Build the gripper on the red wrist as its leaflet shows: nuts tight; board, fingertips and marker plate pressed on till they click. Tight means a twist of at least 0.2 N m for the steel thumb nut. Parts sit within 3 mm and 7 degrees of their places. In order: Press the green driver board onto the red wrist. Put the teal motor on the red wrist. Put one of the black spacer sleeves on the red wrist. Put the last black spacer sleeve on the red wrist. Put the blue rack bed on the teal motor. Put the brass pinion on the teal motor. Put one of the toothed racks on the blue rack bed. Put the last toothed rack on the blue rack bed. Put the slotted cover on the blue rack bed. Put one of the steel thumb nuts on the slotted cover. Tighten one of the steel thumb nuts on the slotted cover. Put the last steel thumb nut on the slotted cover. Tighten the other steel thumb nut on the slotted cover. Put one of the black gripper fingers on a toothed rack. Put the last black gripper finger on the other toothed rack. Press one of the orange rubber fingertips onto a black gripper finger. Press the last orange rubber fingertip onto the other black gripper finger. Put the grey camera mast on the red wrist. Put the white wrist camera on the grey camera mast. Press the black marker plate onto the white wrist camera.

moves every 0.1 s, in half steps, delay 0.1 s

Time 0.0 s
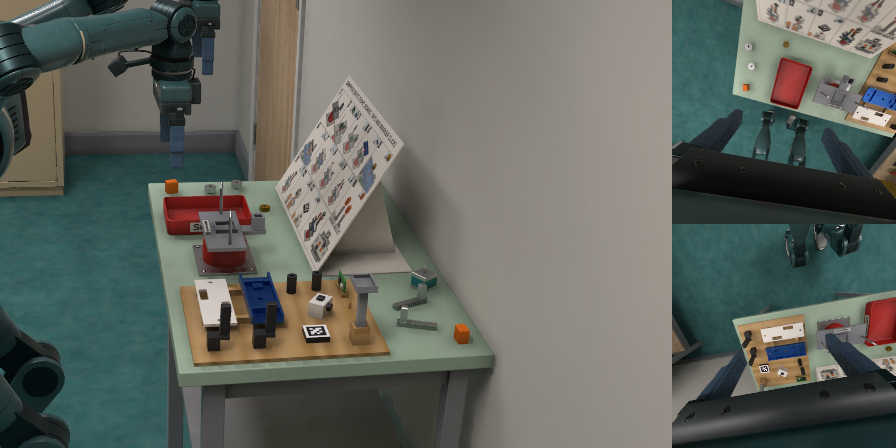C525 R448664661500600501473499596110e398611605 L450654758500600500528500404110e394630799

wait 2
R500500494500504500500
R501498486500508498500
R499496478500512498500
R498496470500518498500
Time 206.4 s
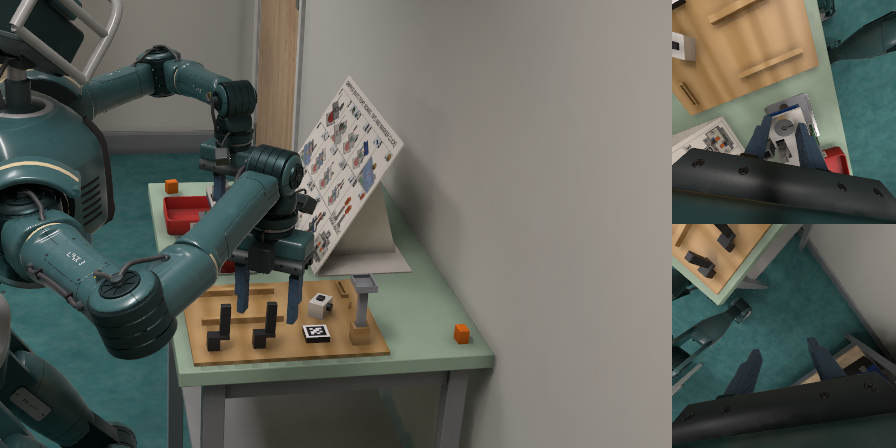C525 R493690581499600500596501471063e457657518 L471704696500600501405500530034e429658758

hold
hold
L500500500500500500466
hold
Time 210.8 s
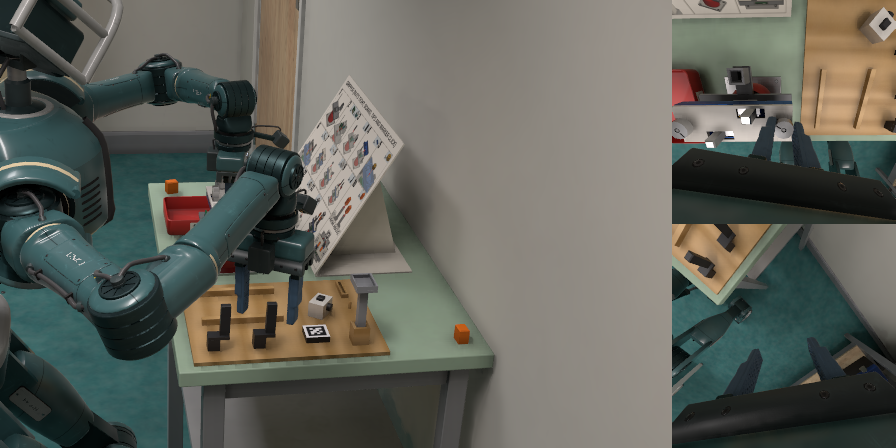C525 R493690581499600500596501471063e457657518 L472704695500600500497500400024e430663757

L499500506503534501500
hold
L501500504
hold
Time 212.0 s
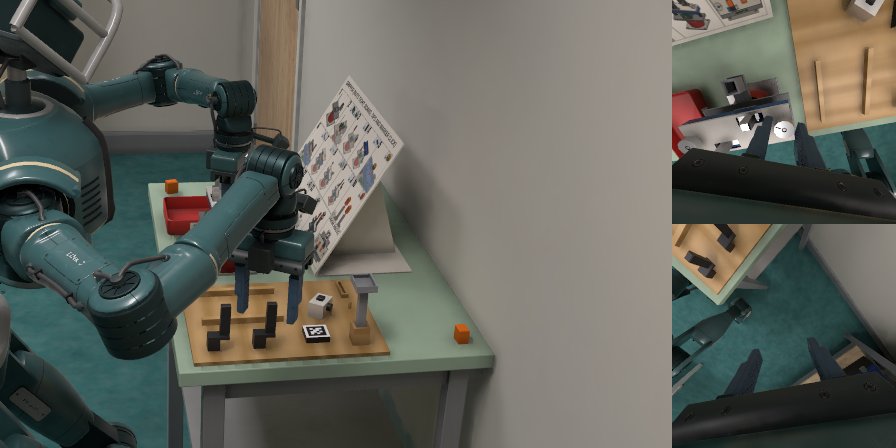C525 R493690581499600500596501471063e457657518 L471704695500600501478501402036e430663757

hold
R500498500
R503496501
hold
hold
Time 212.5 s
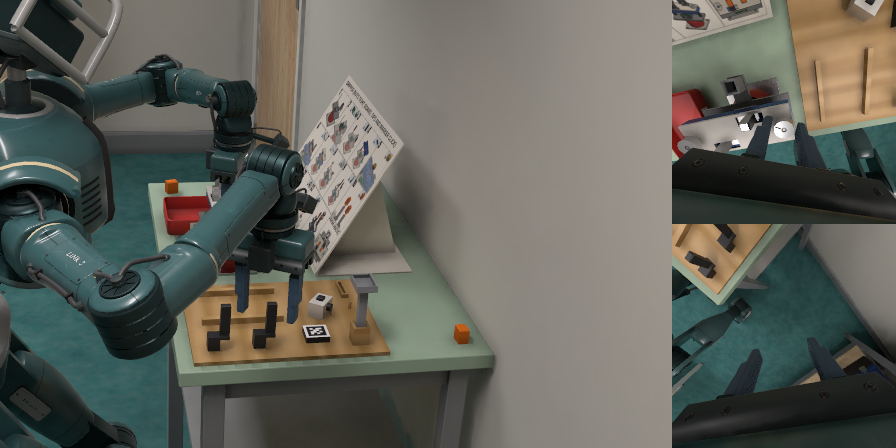C525 R493690581499600500596501471063e457657518 L471704695500600500478501402033e430663757

hold
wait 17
L500484500500498500500
L501466494502494499500
L503462465500472500500e529472479
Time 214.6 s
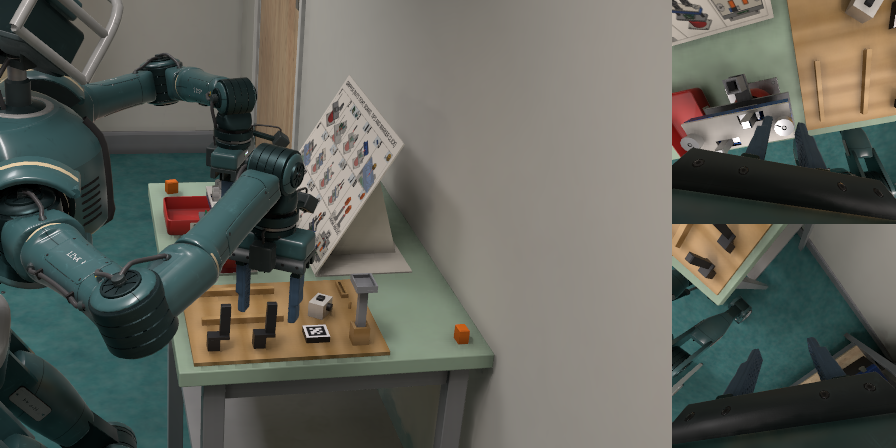C525 R493690581499600500596501471063e457657518 L471702695500600501480501402033e430662757

L504470430500444500500e551454457
L506482407500420500500e563454442
L508492399500406500500
L506500400498398501500
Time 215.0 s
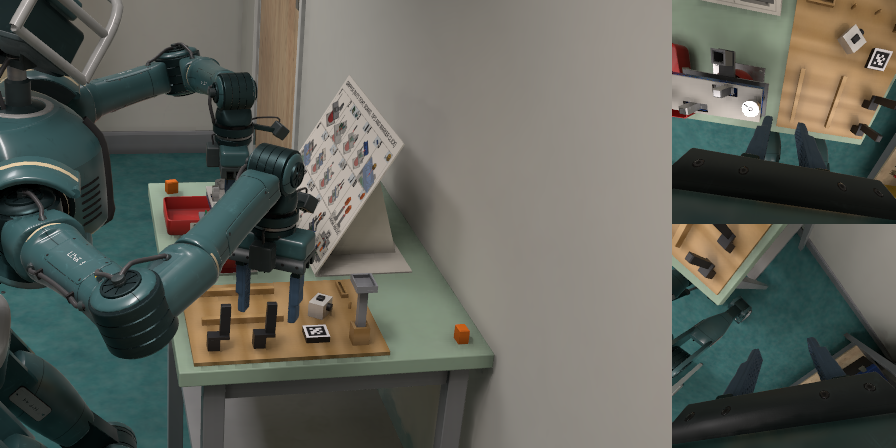C525 R493690581499600500596500471063e457656518 L472696679500600501525501403033e440654749

L506504403497396499500
L507508405499396498500
L507512405500396500500
L508516399500398500500
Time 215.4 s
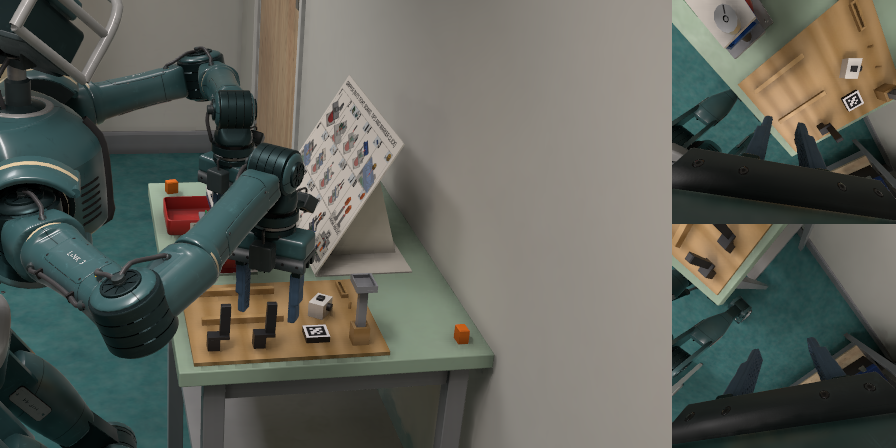C525 R493690581499600500596500471063e457656518 L474697658500600501586501449033e453650732

L507520395499400498500
L507528397499418498500
L505534409499444498500
L504540437497470499500e513510444
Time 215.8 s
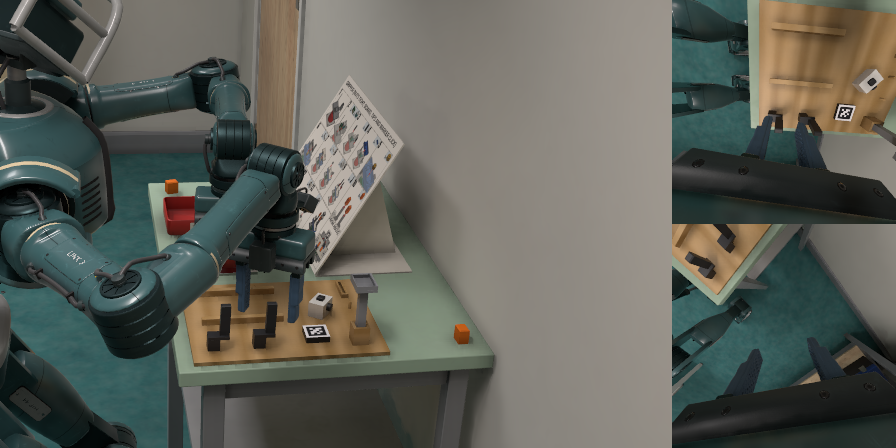C525 R493690581499600500596501471063e457656518 L475703635500600501599500513033e461649712

L503540472497488499500
L502526492
hold
hold
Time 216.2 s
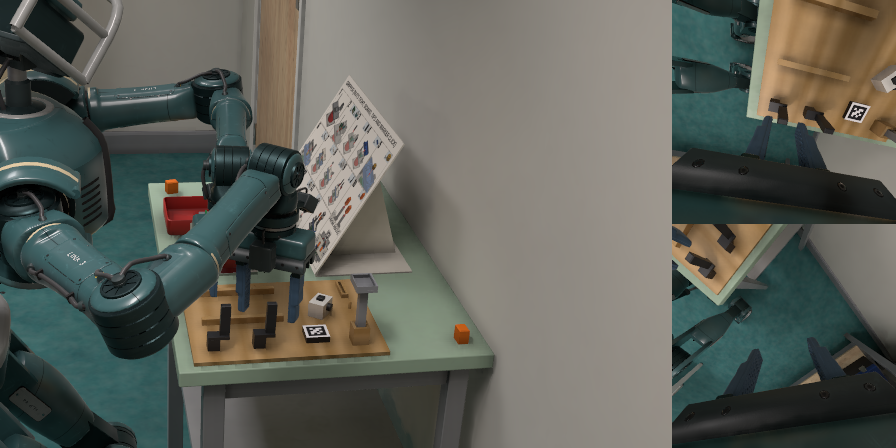C525 R493690581499600500596501471063e457657518 L475709629500600500598500522033e463651704

L501500502
hold
hold
hold
L498516497501500497500
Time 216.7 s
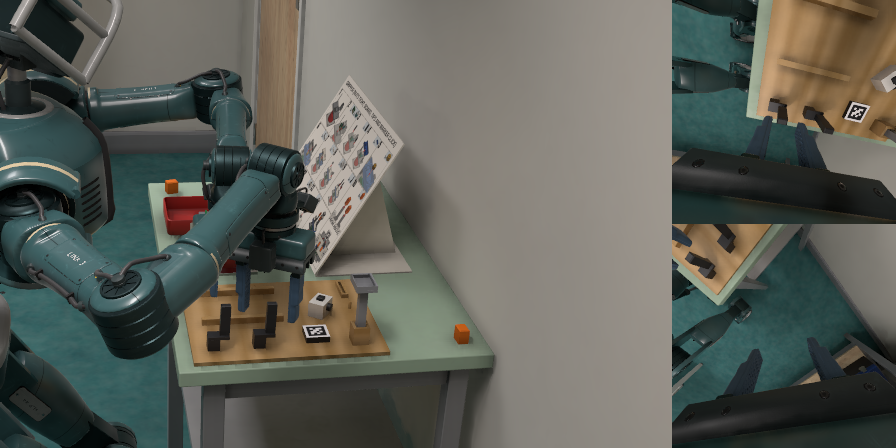C525 R493690581499600500596501471063e457657518 L476709629500600500598500522033e463652704

L498532494
L498544494501500497500
L501548497
L500540500500500500500
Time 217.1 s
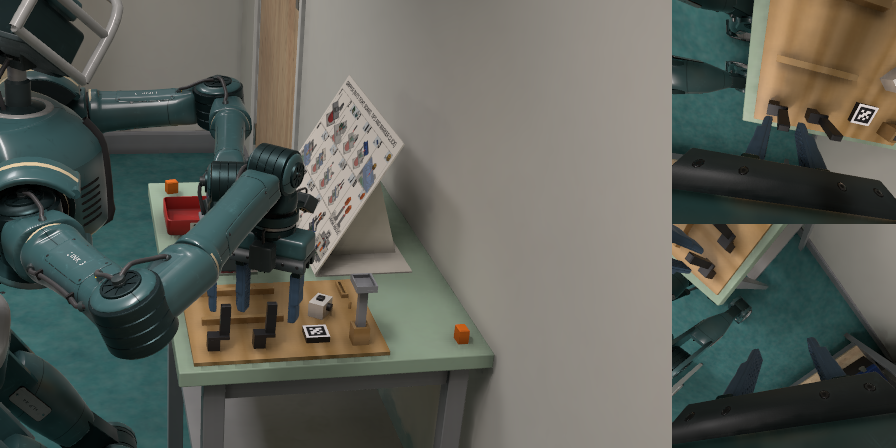C525 R493690581499600500596501471063e457657518 L475717628502600501598498522033e463654703

L498526501
L500514500
hold
hold
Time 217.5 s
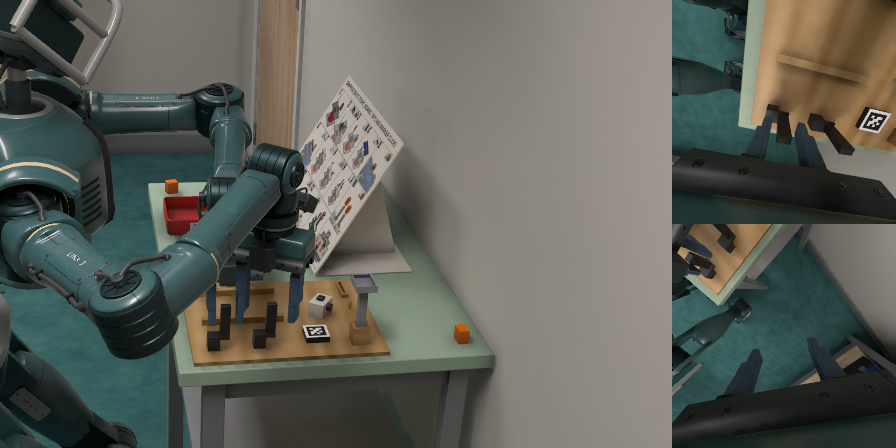C525 R493690581499600500596501471063e457657518 L475722628502600501598498522033e464658703

hold
L500500500500500500467
hold
hold
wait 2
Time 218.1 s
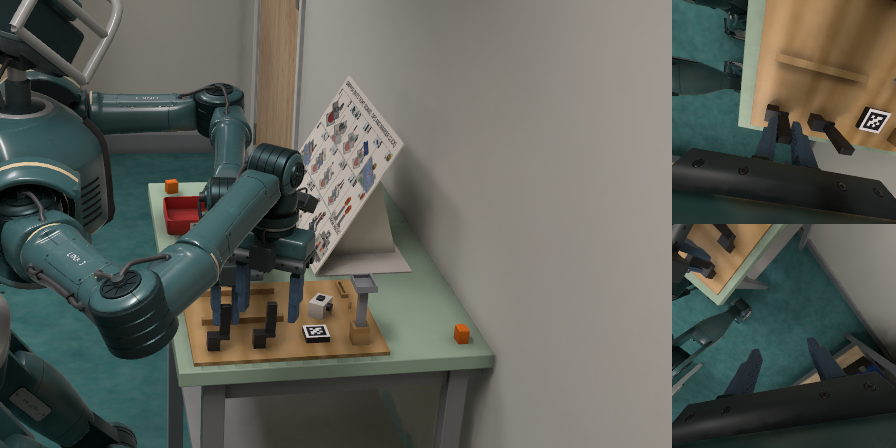C525 R493690581499600500596501471063e457657518 L475722628502600501598498522017e464658703

L503500501
L503490501
L503476501
L502458513
